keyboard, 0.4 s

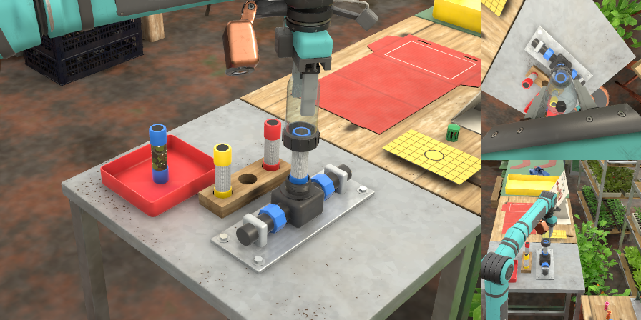R 100 530 971, 0 100 0, 15 0 -99, 49. Camera 762, 0 55 83, 100 -1 0

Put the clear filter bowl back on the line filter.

> f51 x9
